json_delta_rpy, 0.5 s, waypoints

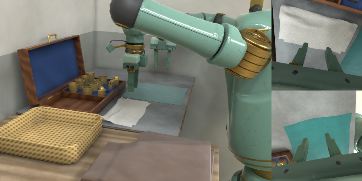R 522 -247 104, -1 0 -100, -98 -22 1, 42. L 486 114 97, 1 -1 -100, 21 -98 1, 44. Base. Camera 13 1074 411, 41 -86 -29, -89 -45 5

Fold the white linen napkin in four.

{"right": {"position": {"x": 0.1, "y": 0.1, "z": -0.1}, "rotation": {"roll": -0.1, "pitch": 0.1, "yaw": 0.0}}, "left": {"position": {"x": 9.0, "y": 1.2, "z": -24.4}, "rotation": {"roll": 0.0, "pitch": 0.0, "yaw": -0.2}}, "base": {"forward": 0.0, "left": -0.1, "turn_left": 0.0}}
